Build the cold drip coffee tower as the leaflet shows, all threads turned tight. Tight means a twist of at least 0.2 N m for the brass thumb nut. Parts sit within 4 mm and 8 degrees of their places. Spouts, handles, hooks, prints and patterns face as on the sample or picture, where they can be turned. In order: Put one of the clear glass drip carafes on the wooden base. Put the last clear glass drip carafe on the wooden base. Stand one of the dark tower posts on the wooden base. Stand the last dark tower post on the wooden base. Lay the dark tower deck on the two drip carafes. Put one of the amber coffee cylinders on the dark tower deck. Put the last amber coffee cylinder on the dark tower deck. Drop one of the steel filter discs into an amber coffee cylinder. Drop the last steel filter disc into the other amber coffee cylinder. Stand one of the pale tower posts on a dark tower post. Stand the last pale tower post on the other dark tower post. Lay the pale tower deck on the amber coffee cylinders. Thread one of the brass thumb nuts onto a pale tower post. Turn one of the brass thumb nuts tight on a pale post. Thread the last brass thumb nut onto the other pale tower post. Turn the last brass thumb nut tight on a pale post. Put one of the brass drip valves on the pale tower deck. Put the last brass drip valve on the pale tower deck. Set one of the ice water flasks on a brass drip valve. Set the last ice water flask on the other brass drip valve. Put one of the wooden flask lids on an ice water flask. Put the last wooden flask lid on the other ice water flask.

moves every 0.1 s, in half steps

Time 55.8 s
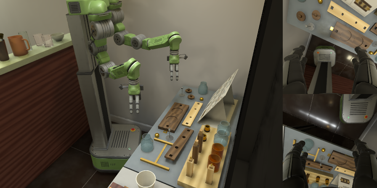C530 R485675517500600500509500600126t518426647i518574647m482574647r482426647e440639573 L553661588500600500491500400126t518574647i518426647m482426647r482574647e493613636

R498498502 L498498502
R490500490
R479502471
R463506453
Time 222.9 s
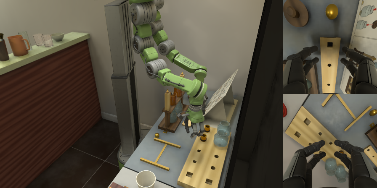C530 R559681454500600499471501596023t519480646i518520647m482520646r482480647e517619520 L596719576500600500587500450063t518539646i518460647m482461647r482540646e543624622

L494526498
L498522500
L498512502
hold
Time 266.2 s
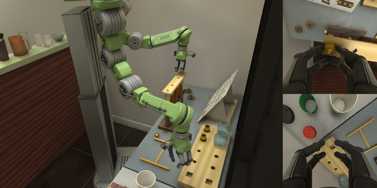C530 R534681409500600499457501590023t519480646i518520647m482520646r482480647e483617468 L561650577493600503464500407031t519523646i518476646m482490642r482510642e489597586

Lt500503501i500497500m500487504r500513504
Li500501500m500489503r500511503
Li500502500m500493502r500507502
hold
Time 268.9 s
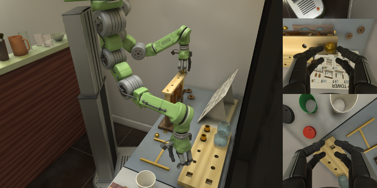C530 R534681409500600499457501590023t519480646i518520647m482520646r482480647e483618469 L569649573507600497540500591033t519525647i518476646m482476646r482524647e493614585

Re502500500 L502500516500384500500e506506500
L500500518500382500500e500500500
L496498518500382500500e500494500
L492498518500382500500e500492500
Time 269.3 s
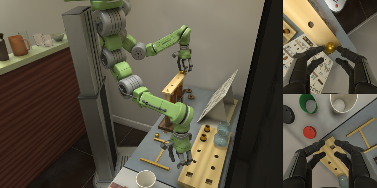C530 R534681409500600499457501590023t519480646i518520647m482520646r482480647e483617468 L569649577506600503455500589033t519525647i518476646m482476646r482524647e494614585

L488500516500384500500
L486500514500384500500
L484502510500384498500
L482502506500384500500
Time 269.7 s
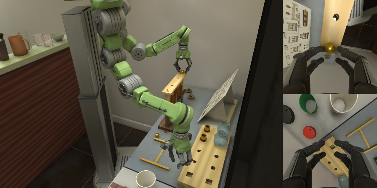C530 R534681409500600499457501590023t519480646i518520647m482520646r482480647e483617468 L566650579502600507403500523033t519525647i518476646m482476646r482524647e494615585

L484502504500392500500
L488500502500430500500
L494500502
hold
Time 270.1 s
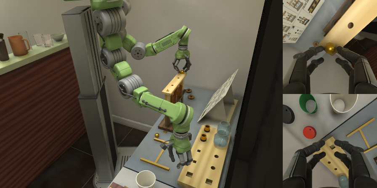C530 R534681409500600499457501590023t519480646i518520647m482520646r482480647e483617468 L564650579499600507402500482033t519525647i518476646m482476646r482524647e493614585

hold
L498500504
hold
L496500504
hold
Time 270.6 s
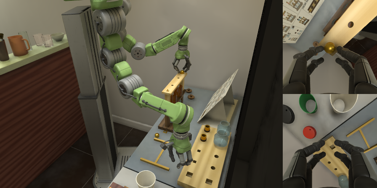C530 R534681409500600499457501590023t519480646i518520647m482520646r482480647e483617468 L564650580499600507402500482033t519525647i518476646m482476646r482524647e493614585

hold
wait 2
L500500500
hold
hold
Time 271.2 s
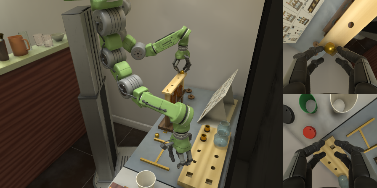C530 R534681409500600499457501590023t519480646i518520647m482520646r482480647e483617468 L564650580499600507402500482033t519525647i518476646m482476646r482524647e493614585

hold
L496498502
hold
hold
L498498502
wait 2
Lt499497500i500502500m500502500r500497500
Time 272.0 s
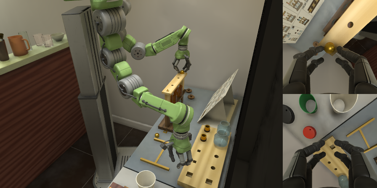C530 R534681409500600499457501590023t519480646i518520647m482520646r482480647e483617468 L564650580499600507402500482033t519525647i518476646m482476646r482524647e493614585

Lt499492500i500508500m500508500r500492500
L498500502t500493500i500506500m500506500r500494500
Lt500492497i500513496m500513496r500487496
Lt500480490i500530486m500528486r500472486
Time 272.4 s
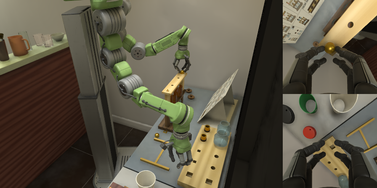C530 R534681409500600499457501590023t519480646i518520647m482520646r482480647e483617468 L564650580499600507402500482024t518519646i518480646m482487644r482513645e493614585

Lt500469482i500544472m500539474r500460474
Lt500469482i500545471m500531478
L498498502t500466481i500547469m500530479r500470479
L498498502t500467482i500547470m500530480
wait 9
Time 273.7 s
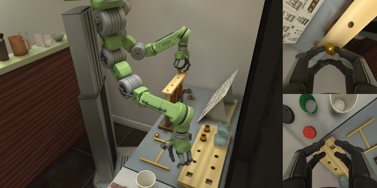C530 R534681409500600499457501590023t519480646i518520647m482520646r482480647e483617468 L564650580499600507402500482021t518518645i518481646m482495640r482505641e493614585

L504498502500538500500
L510498502500578500500
L510498500498592500500
L510498498498586500500
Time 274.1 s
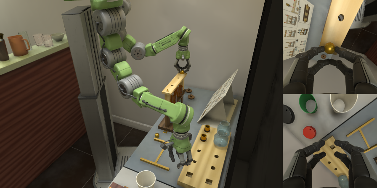C530 R534681409500600499457501590023t519480646i518520647m482520646r482480647e483617468 L566650580502600507404500528021t518518645i518481646m482495640r482505641e493614585

L506498498500554500500
hold
Le490476500
Le490476502
hold
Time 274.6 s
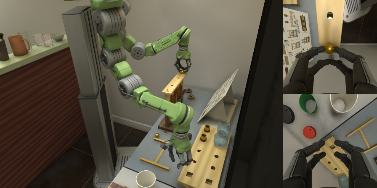C530 R534681409500600499457501590023t519480646i518520647m482520646r482480647e483617468 L567650579503600506413500550021t518518645i518481646m482495640r482505641e493614585

hold
L502498498500538500500
L506498494500578500500
L506498492498592500500
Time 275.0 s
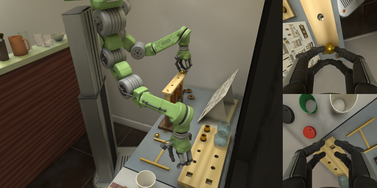C530 R534681409500600499457501590023t519480646i518520647m482520646r482480647e483617468 L568650578505600505431500572021t518518645i518481646m482495640r482505641e493613585

L504498492498586500500
L500496494500554500500
hold
hold
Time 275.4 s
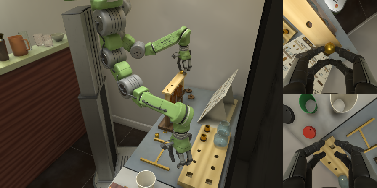C530 R534681409500600499457501590023t519480646i518520647m482520646r482480647e483617468 L569650577506600503465500594021t518518645i518481646m482495640r482505641e492612585

L498498502
hold
L498496500500506500500
L500498496500540500500
L500498492500574500500
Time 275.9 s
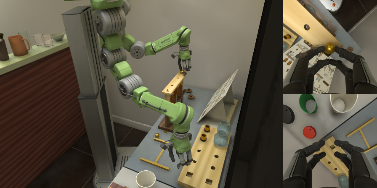C530 R534681409500600499457501590023t519480646i518520647m482520646r482480647e483617469 L569651576507600502477500597021t518518645i518481646m482495640r482505641e492612585

L498496490500590500500
L496498488498586500500
L496498494498554500500
hold
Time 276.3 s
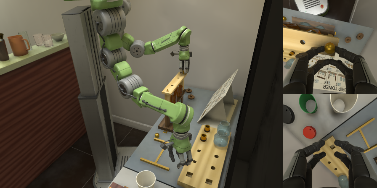C530 R534681409500600499457501590023t519480646i518520647m482520646r482480647e483617468 L569651574506600497534501594021t518518645i518481646m482495640r482505641e492610585

hold
hold
L494496496500538500500
L492496492500578500500
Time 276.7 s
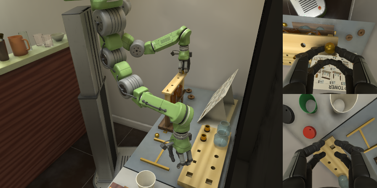C530 R534681409500600499457501590023t519480646i518520647m482520646r482480647e483617468 L569651573506600496552501586021t518518645i518481646m482495640r482505641e491610585

L488498492500592500500
L488498494500586500500
L492498496500554500500
L496496500500520500500
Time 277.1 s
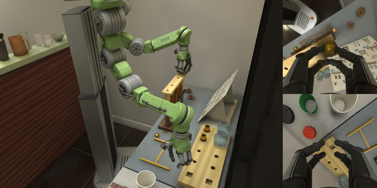C530 R534681409500600499457501590023t519480646i518520647m482520646r482480647e483617469 L567651572503600494586500550021t518518645i518481646m482495640r482505641e491607585

hold
hold
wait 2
L492498500500538500500
L486498498500578500500
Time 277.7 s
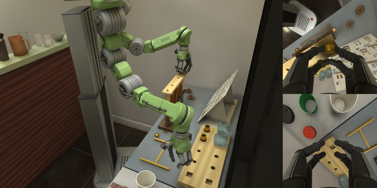C530 R534681409500600499457501590023t519480646i518520647m482520646r482480647e483617468 L567651571502600493591501541021t518518645i518481646m482495640r482505641e491606585

L484498500500592500500
L484498502500586500500
L490496502500554498500
L494496502500520500500
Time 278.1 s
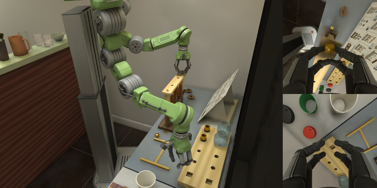C530 R534681409500600499457501590023t519480646i518520647m482520646r482480647e483617468 L564651571499600493599500485021t518518645i518481646m482495640r482505641e490603586

hold
hold
L494498502500538498500i500547468
L490498504500578498500
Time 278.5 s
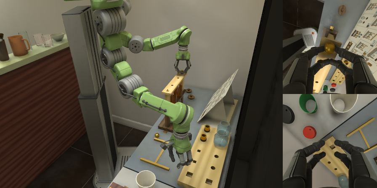C530 R534681409500600499457501590023t519480646i518520647m482520646r482480647e483617468 L564651571498600493596500472021t518518645i518481646m482495640r482505641e490602586

L488498508500592500500
L488496508500586500500
L492498506500554500500
L496498504500520500500
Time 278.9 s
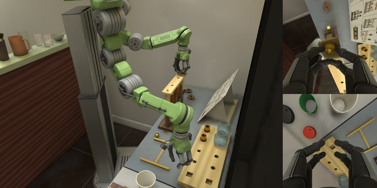C530 R534681409500600499457501590023t519480646i518520647m482520646r482480647e483617468 L562651572494600495566500425021t518518645i518481646m482495640r482505641e489598586

hold
hold
L496498506500538498500
L494498512500576498500e500494500
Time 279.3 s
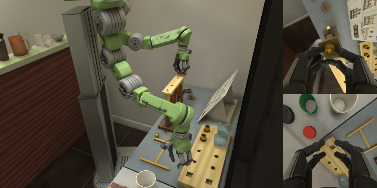C530 R534681409500600499457501590023t519480646i518520647m482520646r482480647e483617468 L561651573494600496556500417021t518518645i518481646m482495640r482505641e489598586

L494496514500592500500e502496500
L496496514500586500500e502500500
L498498510500554500500e500502500
L498498504500520500500
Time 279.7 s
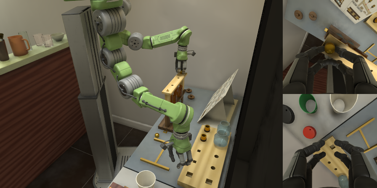C530 R534681409500600499457501590023t519480646i518520647m482520646r482480647e483617468 L561651575493600500502500400021t518518645i518481646m482495640r482505641e489598586

hold
hold
L498496508500540498500
L500498512500574498500e498496500
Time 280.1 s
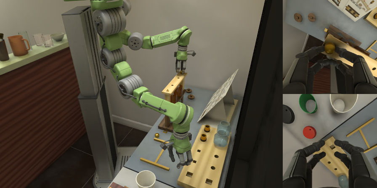C530 R534681409500600499457501590023t519480646i518520647m482520646r482480647e483617468 L561651576493600501489500401021t518518645i518481646m482495640r482505641e489597586

L500498510500554500500e502502500
L498496504500518500500e502502500
hold
hold
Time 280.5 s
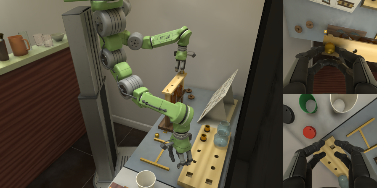C530 R534681409500600499457501590023t519480646i518520647m482520646r482480647e483617468 L561651577493600503465500406021t518518645i518481646m482495641r482505641e489597586

Lt500483493i500527488m500516491r500483491
Lt500499500i500501500m500501500r500499500
L498498502t500501500i500499500m500499500r500501500
Lt500501500i500499500m500499500
Lt500501499i500499499m500499499r500501499
Lt500502500i500499500m500498500r500502500
Lt500503500i500497500m500498500r500502500
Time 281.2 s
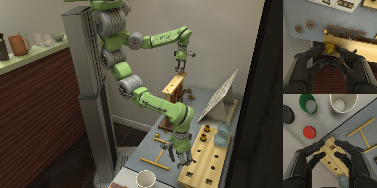C530 R534681409500600499457501590023t519480646i518520647m482520646r482480647e483617468 L561650577493600503466500406028t518522646i518477646m482492641r482508641e489597586

Lt500502500r500502500
Li500499500m500492502r500508502
Lm500489503r500511503
L498498502t500501501m500488504r500512504
